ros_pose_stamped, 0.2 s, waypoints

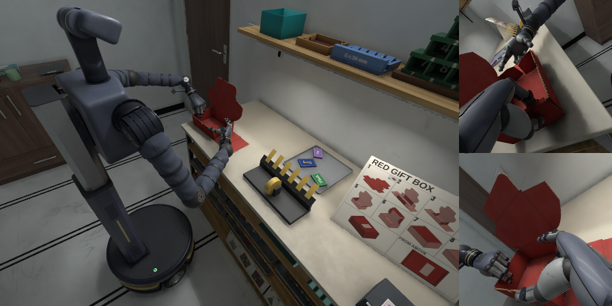R 538 -53 88, 4 99 -10, 100 -4 5, 96, tips 20 -1 125, 22 114 121, 15 127 120, -11 45 106, -19 34 61. L 559 141 47, -1 -15 -99, 5 99 -15, 3, tips 15 -36 124, 22 -54 125, 8 -54 124, -10 -40 62, -21 -40 56. Base. Camera -146 -823 807, 53 52 -67, 71 -70 2
right_pose: {position: {x: 0.5384, y: -0.0526, z: 0.0879}, orientation: {x: -0.522, y: -0.527, z: -0.495, w: 0.452}}
right_gripper: {position: 0.0960}
right_thumb: {thumb_x: 0.0196, thumb_y: -0.0013, thumb_z: 0.1249}
right_index: {index_x: 0.0219, index_y: 0.1141, index_z: 0.1206}
right_middle: {middle_x: 0.0150, middle_y: 0.1272, middle_z: 0.1198}
right_ring: {ring_x: -0.0111, ring_y: 0.0446, ring_z: 0.1062}
right_little: {little_x: -0.0187, little_y: 0.0339, little_z: 0.0606}
left_pose: {position: {x: 0.5588, y: 0.1412, z: 0.0473}, orientation: {x: -0.024, y: -0.997, z: 0.076, w: 0.001}}
left_gripper: {position: 0.0034}
left_thumb: {thumb_x: 0.0151, thumb_y: -0.0356, thumb_z: 0.1235}
left_index: {index_x: 0.0222, index_y: -0.0538, index_z: 0.1251}
left_middle: {middle_x: 0.0082, middle_y: -0.0542, middle_z: 0.1245}
left_ring: {ring_x: -0.0098, ring_y: -0.0402, ring_z: 0.0615}
left_little: {little_x: -0.0207, little_y: -0.0396, little_z: 0.0560}
base: {forward: 0.0000, left: 0.0000, turn_left: 0.000}

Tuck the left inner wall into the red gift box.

right_pose: {position: {x: 0.5381, y: -0.0553, z: 0.0897}, orientation: {x: -0.522, y: -0.527, z: -0.495, w: 0.452}}
right_gripper: {position: 0.0931}
right_thumb: {thumb_x: 0.0146, thumb_y: 0.0007, thumb_z: 0.1249}
right_index: {index_x: 0.0239, index_y: 0.0981, index_z: 0.1256}
right_middle: {middle_x: 0.0060, middle_y: 0.1022, middle_z: 0.1258}
right_ring: {ring_x: -0.0101, ring_y: 0.0386, ring_z: 0.0922}
right_little: {little_x: -0.0207, little_y: 0.0389, little_z: 0.0596}
left_pose: {position: {x: 0.5590, y: 0.1410, z: 0.0472}, orientation: {x: -0.023, y: -0.997, z: 0.076, w: 0.002}}
left_gripper: {position: 0.0000}
left_thumb: {thumb_x: 0.0191, thumb_y: -0.0676, thumb_z: 0.1072}
left_index: {index_x: 0.0198, index_y: -0.0375, index_z: 0.1176}
left_middle: {middle_x: 0.0047, middle_y: -0.0383, middle_z: 0.1153}
left_ring: {ring_x: -0.0098, ring_y: -0.0402, ring_z: 0.0585}
left_little: {little_x: -0.0202, little_y: -0.0403, little_z: 0.0546}
